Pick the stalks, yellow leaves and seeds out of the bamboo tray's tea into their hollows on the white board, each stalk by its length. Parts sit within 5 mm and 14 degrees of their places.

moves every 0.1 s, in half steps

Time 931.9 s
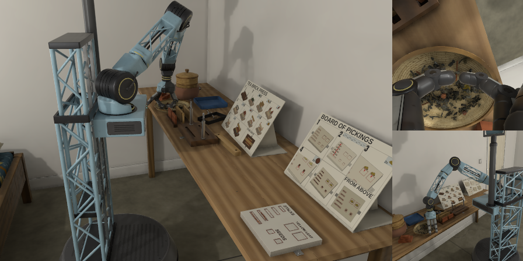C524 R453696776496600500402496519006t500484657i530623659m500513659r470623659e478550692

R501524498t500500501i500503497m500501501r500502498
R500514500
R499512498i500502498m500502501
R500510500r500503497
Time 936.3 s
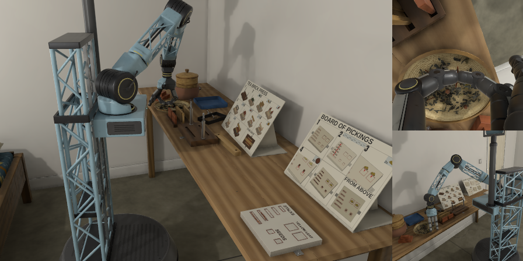C524 R454689773496600500402496519000t500490659i530600673m500508662r470605672e478545687

hold
hold
hold
hold
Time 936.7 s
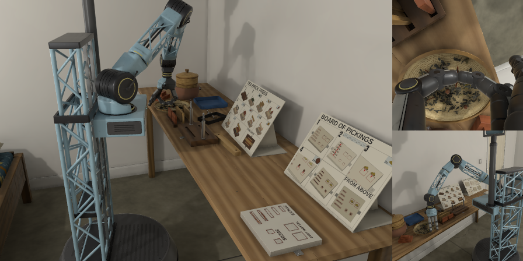C524 R454689773496600500402496519000t500490659i530600673m500508662r470605672e478545687

hold
hold
hold
hold
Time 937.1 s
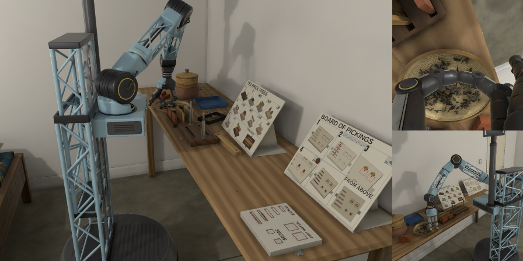C524 R454689773496600500402496519000t500490659i530600673m500508662r470605672e478545687

hold
hold
hold
hold
